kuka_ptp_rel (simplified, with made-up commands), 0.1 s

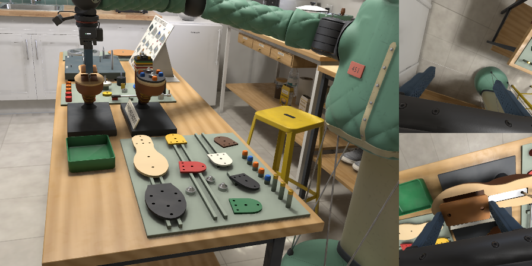R joints 103 51 -99 80 -83 92 39, 896 -427 1010, 0 -1 -100, -16 -99 1, 85. L joints 4 110 11 114 114 -95 26, 564 563 1156, 0 0 -100, 0 -100 0, 110. Torso joints 569. Base. Camera 1142 788 1306, -44 -81 -39, -89 45 7

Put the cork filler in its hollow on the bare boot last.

R: PTP_REL {A1 -0.08, A2 0.04, A3 -0.02, A4 0.09, A5 -0.04, A6 -0.10, A7 0.04}
R: GRIP(79.0)
